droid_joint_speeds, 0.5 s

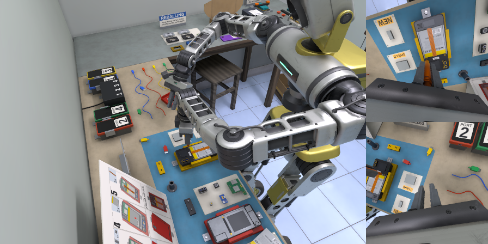R joints 46 71 -62 118 -113 53 8, 434 -244 910, 39 31 -87, 63 -78 1, 14. L joints 82 3 -100 83 -97 79 -116, 403 -60 889, 0 0 -100, 31 95 0, 14. Torso joints 449. Base. Camera 523 553 1615, -12 -69 -71, -98 20 -3

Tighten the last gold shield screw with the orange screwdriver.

[0.00, 0.00, 0.00, 0.00, 0.00, 0.00, 0.00, 0.87, 0.03, 0.00, 0.00, 0.02, 0.03, 0.00, -0.45, 1.00, 0.000, 0.000, 0.000, 0.000]
